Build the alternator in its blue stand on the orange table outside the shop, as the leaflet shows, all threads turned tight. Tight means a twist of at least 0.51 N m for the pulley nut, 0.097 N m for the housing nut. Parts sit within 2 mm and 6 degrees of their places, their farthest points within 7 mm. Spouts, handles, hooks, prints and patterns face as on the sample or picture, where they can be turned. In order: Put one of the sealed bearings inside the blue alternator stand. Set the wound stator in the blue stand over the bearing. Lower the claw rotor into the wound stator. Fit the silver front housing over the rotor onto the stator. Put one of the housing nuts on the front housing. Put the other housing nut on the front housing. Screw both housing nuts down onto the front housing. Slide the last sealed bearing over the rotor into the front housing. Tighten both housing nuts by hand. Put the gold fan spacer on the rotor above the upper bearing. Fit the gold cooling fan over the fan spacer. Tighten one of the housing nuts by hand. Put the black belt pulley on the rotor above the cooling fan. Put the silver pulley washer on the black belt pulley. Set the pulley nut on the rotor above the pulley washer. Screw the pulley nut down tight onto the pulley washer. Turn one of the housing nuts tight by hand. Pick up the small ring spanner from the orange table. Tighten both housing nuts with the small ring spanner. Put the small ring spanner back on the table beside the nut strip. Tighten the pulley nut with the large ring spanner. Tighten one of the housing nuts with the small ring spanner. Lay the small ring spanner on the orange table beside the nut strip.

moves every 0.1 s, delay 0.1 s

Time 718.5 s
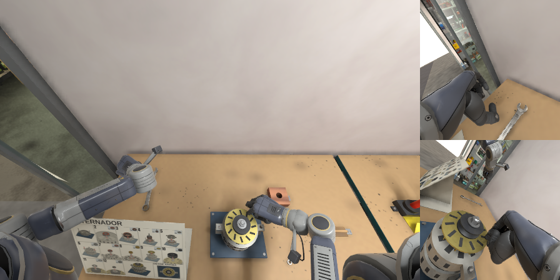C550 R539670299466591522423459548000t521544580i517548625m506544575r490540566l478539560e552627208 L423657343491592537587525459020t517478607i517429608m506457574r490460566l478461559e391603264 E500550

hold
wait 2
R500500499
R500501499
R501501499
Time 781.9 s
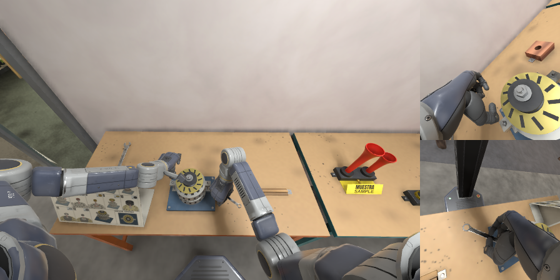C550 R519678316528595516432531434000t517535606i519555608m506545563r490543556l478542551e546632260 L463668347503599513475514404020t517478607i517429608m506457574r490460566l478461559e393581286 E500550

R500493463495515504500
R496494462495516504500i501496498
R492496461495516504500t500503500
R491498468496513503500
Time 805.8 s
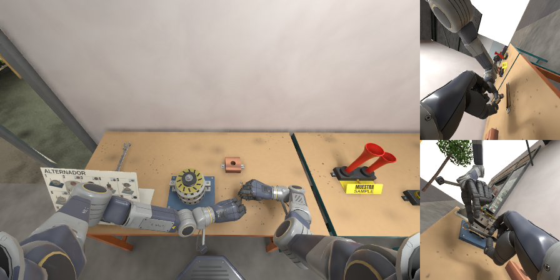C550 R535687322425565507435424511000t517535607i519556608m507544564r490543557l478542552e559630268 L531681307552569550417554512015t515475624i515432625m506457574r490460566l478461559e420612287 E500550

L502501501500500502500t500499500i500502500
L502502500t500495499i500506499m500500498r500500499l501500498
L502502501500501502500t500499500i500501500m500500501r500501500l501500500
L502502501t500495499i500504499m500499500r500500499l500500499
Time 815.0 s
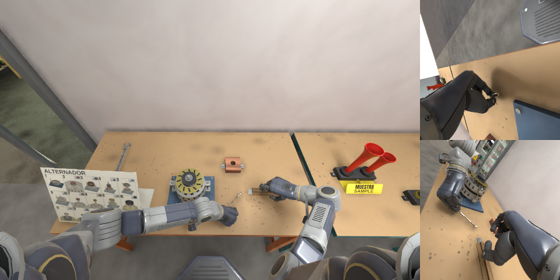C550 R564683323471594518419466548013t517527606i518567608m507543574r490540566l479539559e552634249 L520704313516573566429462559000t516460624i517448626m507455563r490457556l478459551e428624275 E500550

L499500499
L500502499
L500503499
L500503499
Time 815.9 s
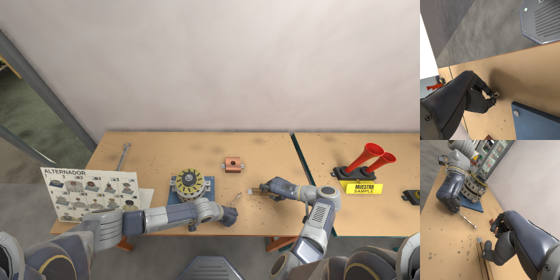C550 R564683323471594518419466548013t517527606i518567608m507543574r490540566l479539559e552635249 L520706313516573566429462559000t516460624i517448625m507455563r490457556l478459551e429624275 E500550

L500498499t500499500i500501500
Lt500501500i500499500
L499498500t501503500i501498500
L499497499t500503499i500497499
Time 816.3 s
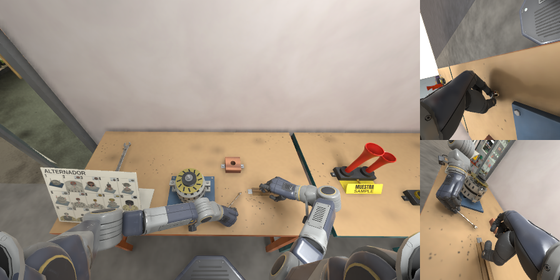C550 R564683323471594518419466548013t517527606i518567608m507543574r490540566l479539559e552634249 L520705313516573566429462559000t515462624i517446626m507455563r490457556l478459551e429624275 E500550

L499497499t500508500i499491500m500500502r500501502l500501502
L500498499t500511500i498485499m500502506r500503503l500501504
L500497499t500508501i498489500m500501504r500501505l500501503
Lt500504500i499495500m500501506r500501503l501501505
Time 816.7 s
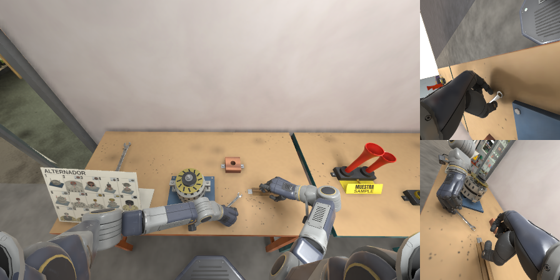C550 R564683323471594518419466548013t517527606i518567608m507543574r490540566l479539559e552634249 L520704313516573566429462559011t515472624i516434625m507456567r490459558l478460554e429624275 E500550

L499498499t500501500i500501500m500500505r500500502
L499496499m500500505r500500502l501501504
L499494499i500501500r500500502l500500502
L500492499m499500502r500500502e497497504
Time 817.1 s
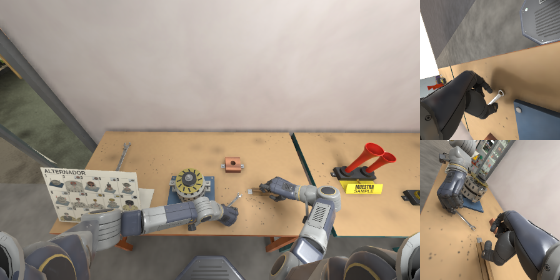C550 R564683323471594518419466548013t517527606i518567608m507543574r490540566l479539559e552634249 L520703313516573567429462559014t515474624i515433625m507456573r490459562l479461559e428624275 E500550

L500490499r500500502
L500493499m500500501r500500502
Lr500500502
L499499499
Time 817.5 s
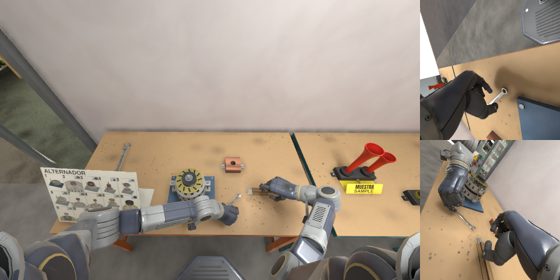C550 R564683323471594518419466548013t517527606i518567608m507543574r490540566l479539559e552635249 L520700313516573566429462559014t515474624i515432625m506457574r490459565l478461559e427623276 E500550

hold
L499497499
L500486499
L500474499
L499463500e490493505
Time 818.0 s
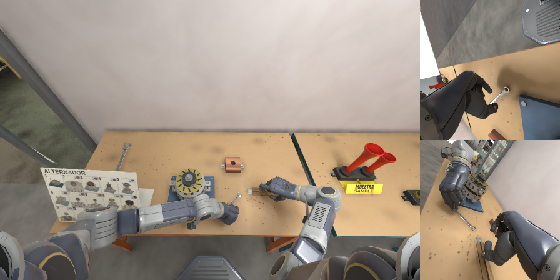C550 R564683323471594518419466548013t517527606i518567608m507543574r490540566l479539559e552635249 L520696313516573566429462559014t515474624i515432625m507457574r490459565l478461559e426623276 E500550

L497458500500499500500e489492507
L496460500497496500500e492494504
L494465500495492500500e496498501
L493469501493487501500e499500499
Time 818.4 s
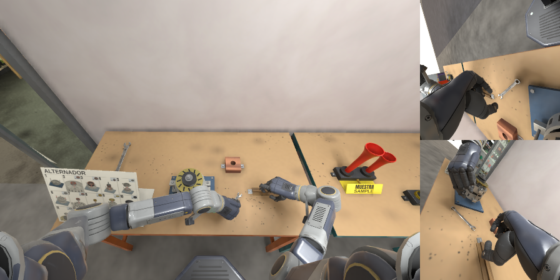C550 R564683323471594518419466548013t517527606i518567608m507543574r490540566l479539559e552635249 L519679313514575565427464557014t515474624i515432625m507457574r490459565l478461559e422620277 E500550

L492471502491485501500
L491471502490484501500
L490472502490484501500
L489473502491484500500
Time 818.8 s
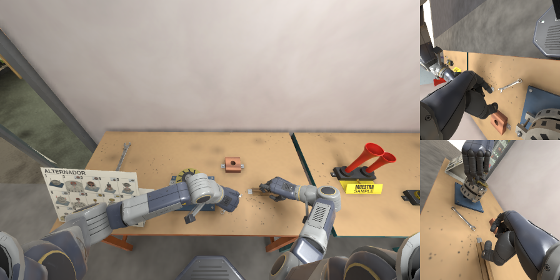C550 R564683323471594518419466548013t517527606i518567608m507543574r490540566l479539559e552635249 L515667314499583555416470544014t515474624i515432625m507457574r490459565l478461559e422621277 E500550

L489474503491484500500
L488476505490484501500
L487479507490484501500
L484482509490484501500
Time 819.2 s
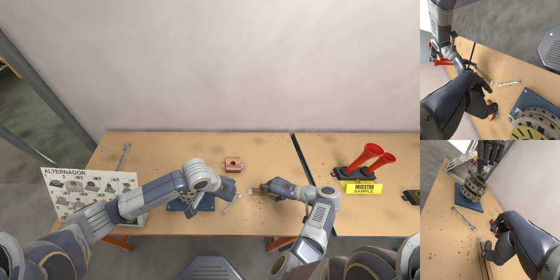C550 R564683323471594518419466548013t517527606i518567608m507543574r490540566l479539559e552635249 L510656315487590541407474527014t515474624i515432625m507457574r490459565l478461559e423620278 E500550

L481485512491484501500
L478489517491484501500
L475493520490484501500
L472497523490484500500
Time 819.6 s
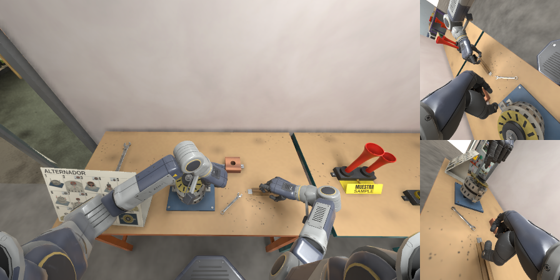C550 R564683323471594518419466548013t517527606i518567608m507543574r490540566l479539559e552635249 L501651321478595523403476508014t515474624i515432625m507457574r490459566l478461559e423619280 E500550

L470501526490484500500
L469502527491484501500
L469503527491484501500
L469503527491484501500
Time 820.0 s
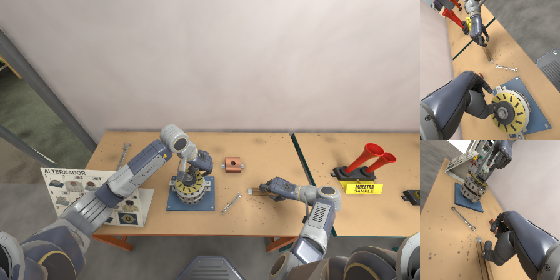C550 R564683323471594518419466548013t517527606i518567608m507543574r490540566l479539559e552635249 L488651332474597503404475488014t515474624i515432625m507457574r490459566l478461559e420616282 E500550

L469503527490484501500
L470503527490484501500
L470503527491484501500
L469503527491484501500
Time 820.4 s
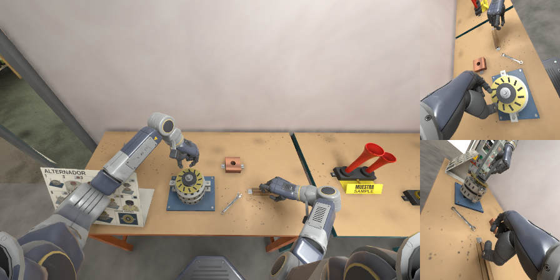C550 R564683323471594518419466548013t517527606i518567608m507543574r490540566l479539559e552634249 L474653343475595481410470469014t515474624i515432625m507457574r490459566l478461559e418612286 E500550

L469504527491484500500
L469504526491485500500
L470503525492486501500
L476502520493488501500
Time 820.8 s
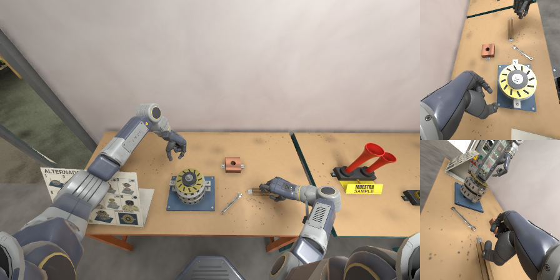C550 R564683323471594518419466548013t517527606i518567608m507543574r490540566l479539559e552634248 L461655354482591463419464454014t515474624i515432625m507457574r490459566l478461559e418606292 E500550

L484501513495491501500
L492500506
hold
L500499498501500500500
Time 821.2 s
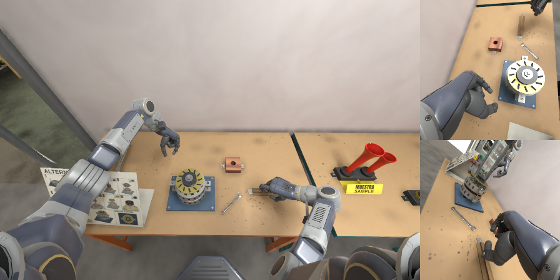C550 R564683323471594518419466548013t517527606i518567608m507543574r490540566l479539559e552634248 L455655359485588455425460448014t515474624i515432625m507457574r490459566l478461559e420601297 E500550

hold
hold
B500501500
B504509500
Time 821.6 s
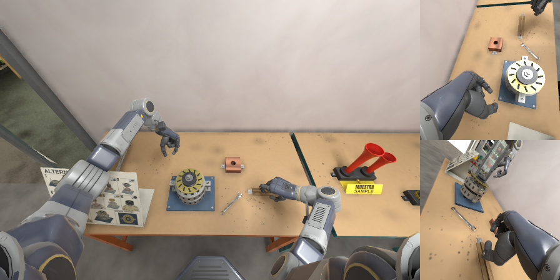C550 R564683323471594518419466548013t517527606i518567608m507543574r490540566l479539559e552634248 L455655359485588455425461447014t515474624i515432625m507457574r490459566l478461559e420601297 E500550

B510522500
B515532500
B515533500
B512524501
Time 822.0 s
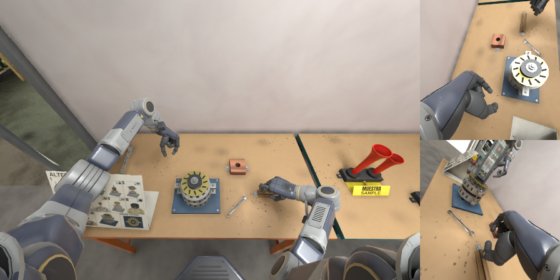C550 R562683324470594518419466548013t517527606i518567608m507543574r490540566l479539559e552635248 L454655360485588456425461447014t515474624i515432625m507457574r490459566l478461559e420601297 E500550

B505510501
R508500496500500501500 L508496495
hold
hold
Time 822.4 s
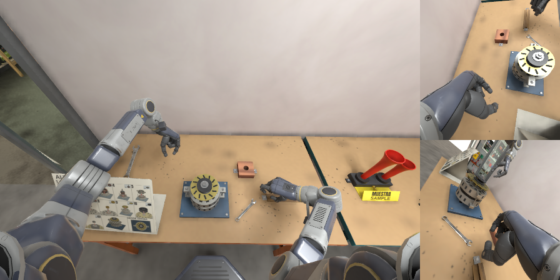C550 R566683322471594517419466548013t517527606i518567608m507543574r490540566l479539559e555634248 L457655359486588455424461447014t515474624i515432625m507457574r490459566l478461559e422601296 E500550

hold
hold
hold
hold
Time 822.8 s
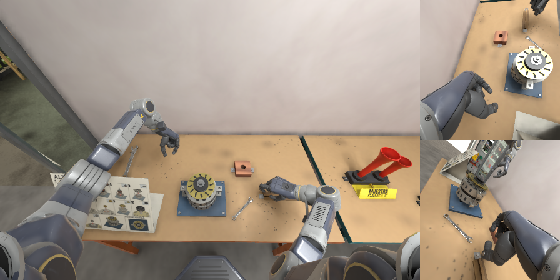C550 R563683323471594517419466548013t517527606i518567608m507543574r490540566l479539559e552634249 L455655360485588455425461447014t515474624i515432625m507457574r490459566l478461559e420601297 E500550

hold
hold
R493508495498503497500 L503508497
R482517494495506494500 L501520499
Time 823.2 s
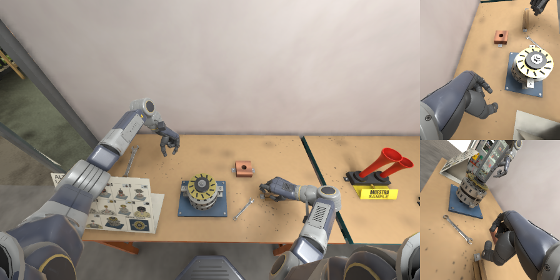C550 R563683323471594517419467549013t517527606i518567608m507543574r490540566l479539559e552634249 L455655360485588456425461447014t515474624i515432625m507457574r490459566l478461559e419601297 E500550

R472524491493509492500 L500532499
R467529489492510490500 L499539498
R466531488492511489500 L501540497
R468530488493511489500 L502537498
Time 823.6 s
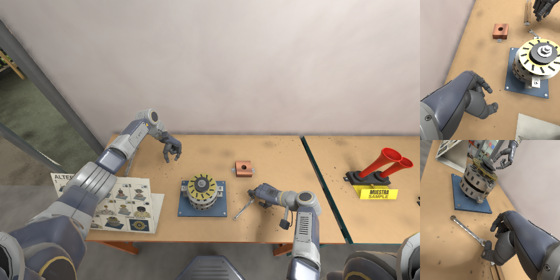C550 R552695319486599509423484562013t517527606i518567608m507543574r490540566l479539559e551634235 L456670359485588455425461447014t515474624i515432625m507457574r490459566l478461559e423604297 E500550

R475524490494509491500 L502529498
R483516493496506494500 L502519499
R491508497499503497500 L501509500
R497502498500501499500
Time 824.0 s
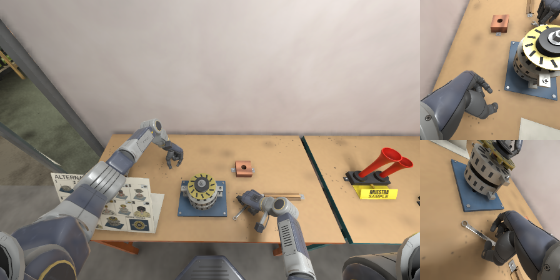C550 R542704315498600502430498571013t517527606i518567608m507543574r490540566l479539559e553633225 L456682359485588455425461447014t515474624i515432625m507457574r490459566l478461559e428605298 E500550

hold
R501499499
hold
hold
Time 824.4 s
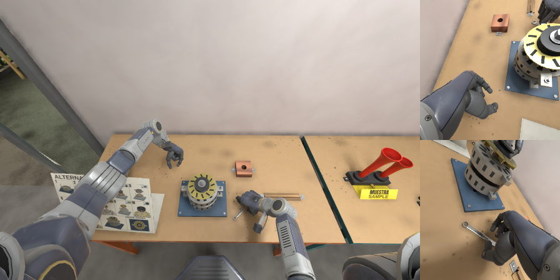C550 R542704315498600502430498572013t517527606i518567608m507543574r490540566l479539559e554633225 L456682359485588455425461447014t515474624i515432625m507457574r490459566l478461559e429605298 E500550

hold
R501500500
L500499498
hold
hold
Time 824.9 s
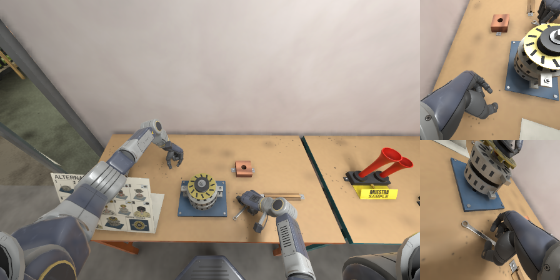C550 R543704315498600502430498572013t517527606i518567608m507543574r490540566l479539559e554633225 L456682359485588455425461447014t515474624i515432625m507457574r490459566l478461559e429605298 E500550

hold
R498504499500501500500t500501500i500499500
R496509499499502500500t500504499i500496499m500500498r500501498l500500499
R496510499499502500500t500501500i500499500m499500500r500501500l500500501
R497509499500502499500t500503499i500497499m500500499r500500499l500500499
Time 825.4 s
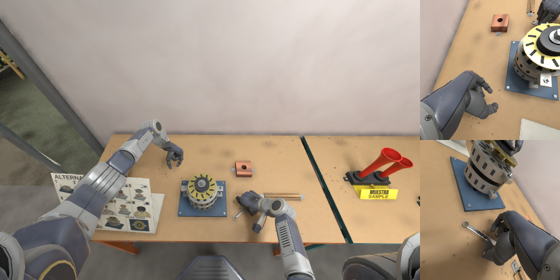C550 R542706315498600501431498573011t517528606i518565607m507543573r490540566l479539559e554633225 L456682359485588455425461447014t515474624i515432625m507457574r490459566l478461559e429605298 E500550

R498508499t500499501i500501501m500500502r500500501l500500501
R499506499
R500503499
hold
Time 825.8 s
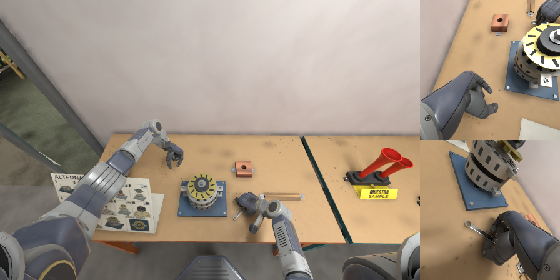C550 R541710315499600501433499574010t517529606i518565608m506543574r490540566l479539560e554633226 L456682359485588455425461447014t515474624i515432625m507457574r490459566l478461559e429605298 E500550

hold
hold
R500501499
hold
R500501499
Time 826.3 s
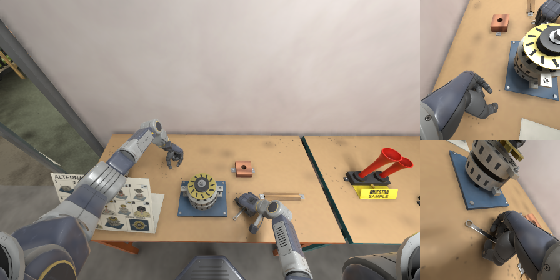C550 R541711315499600501433499574011t517529607i518565608m506543575r490541566l479539560e554633226 L456682359485588455425461447014t515474624i515432625m507457574r490459566l478461559e429605298 E500550

R500502499
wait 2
Rt500505500i500495500
hold
Ri500495500
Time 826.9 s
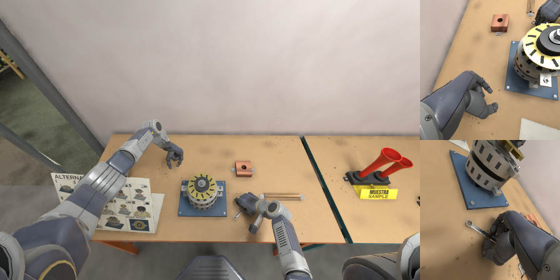C550 R541711315499600501433499574009t517529606i518564608m506543575r490541566l479539560e554633226 L456682359485588455425461447014t515474624i515432625m507457574r490459566l478461559e429605298 E500550

Rt500502500i500495500
hold
Rt500502500i500496500
Rt500503500i500496500
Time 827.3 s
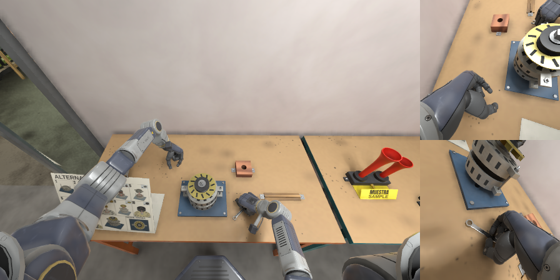C550 R541711315499600501433499574002t517534606i518558607m506543575r490541566l479539560e554633226 L456682359485588455425461447014t515474624i515432625m507457574r490459566l478461559e429605298 E500550

Rt500500499i500499500m500500499
Rt501502498i501497498m500500498r500500498l500500498
Rm500500497r500500497
Rt500504499i500497499m500500497l501500497
Rt500503499m500500497r500500497
Rm500500497r500500497l501500498
R501499498m500500497r500500497l500500498
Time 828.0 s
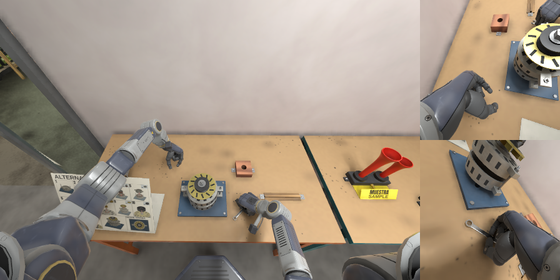C550 R541711315499600501433499574000t517534606i519557607m507543571r490540563l479539557e554633226 L456682359485588455425461447014t515474624i515432625m507457574r490459566l478461559e429605298 E500550

R501496498
R500492499i501496498m500501498r499501498l500501498
R500489500
R500490499t501505498i501495498m500501498
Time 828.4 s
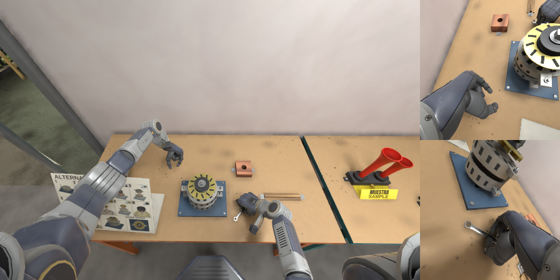C550 R541709315499600501433499574000t517535606i519556608m507544567r490541560l479540554e554633225 L456682359485588455425461447014t515474624i515432625m507457574r490459566l478461559e429605298 E500550

R500491499t501506498m500500498r500501498l500501498
R500493499
R500496499i501496498m500501498r500501498
hold
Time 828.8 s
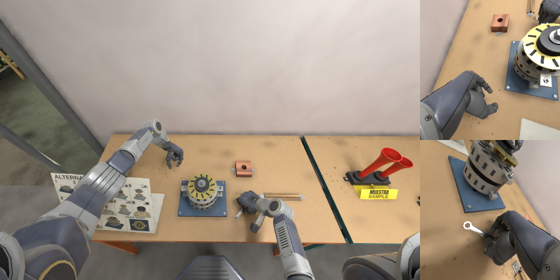C550 R541706315499600501433499574000t518535607i519555607m507544565r490542558l478541552e554633224 L456682359485588455425461447014t515474624i515432625m507457574r490459566l478461559e429605298 E500550

hold
hold
Rt500506496m500500499r500501499l500501499
R500499499
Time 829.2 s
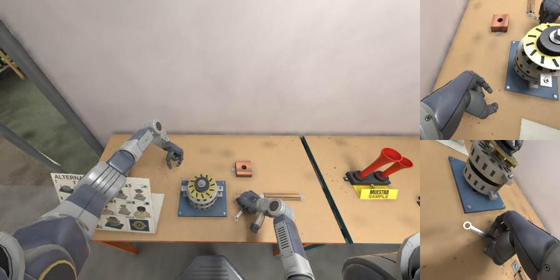C550 R541705315499600501433499574000t518535607i520555607m507545564r490542557l478541552e554633224 L456682359485588455425461447014t515474624i515432625m507457574r490459566l478461559e429605298 E500550

hold
R499499499
hold
hold
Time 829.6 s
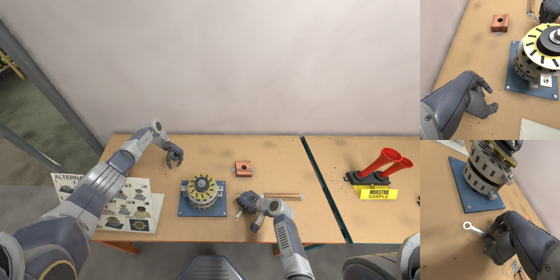C550 R541705315499600501433499574000t518535607i520555607m507545563r490543556l478542551e554633224 L456682359485588455425461447014t515474624i515432625m507457574r490459566l478461559e429605298 E500550

hold
R500491498
R499483497
R495479492499499499500
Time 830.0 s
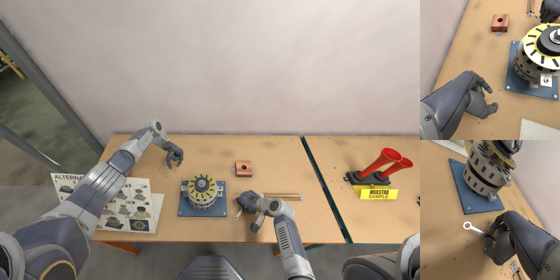C550 R541703315499600501433499574000t518535607i520555607m507545563r490543556l478542551e554633223 L456682359485588455425461447014t515474624i515432625m507457574r490459566l478461559e429605298 E500550

R491479485498498498500
R487479481497497498500
R485479479497497497500
R484479478497497497500t501507496i500497500
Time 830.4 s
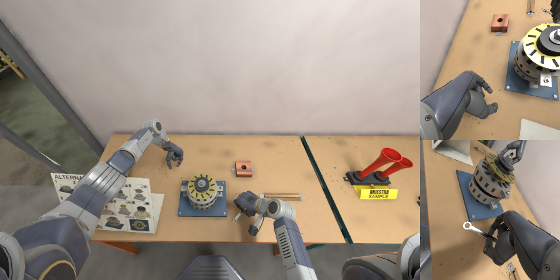C550 R536694309502600498430503572000t518535607i520555607m507545563r490543556l478542551e555631218 L456682359485588455425461447014t515474624i515432625m507457574r490459566l478461559e429605298 E500550

R483480478496497497500
R480481480496497497500
R476483482496497497500
R472487484497497497500
